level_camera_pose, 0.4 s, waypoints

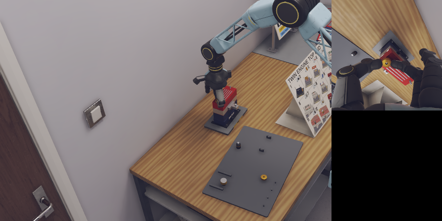R 60 1267 1511, 0 100 0, -14 0 99, 19, tips 0 -23 158, 30 95 176, 0 20 161, -30 95 176. Camera 1424, -9 65 76, 99 14 0
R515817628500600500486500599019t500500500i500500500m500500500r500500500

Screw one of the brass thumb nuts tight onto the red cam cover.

R515816628500600500448500585023t500497499m500503499
